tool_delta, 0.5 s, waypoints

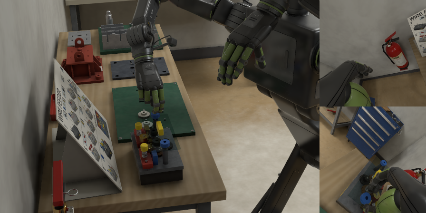R -45 750 1401, -2 100 0, 29 0 -96, 31, tips 15 24 124, 24 69 125, 6 70 125, -10 40 66, -21 39 60. L 169 487 1068, 0 100 0, 85 0 53, 96, tips 15 12 123, 21 -106 124, 4 -106 125, -13 -107 122, -28 -104 102. Base. Camera 1766, -2 47 88, 100 4 0

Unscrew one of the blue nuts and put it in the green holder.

R501501526500501503501t500499500i500500500m500500500r500501500l501500500 L499499500500500500500
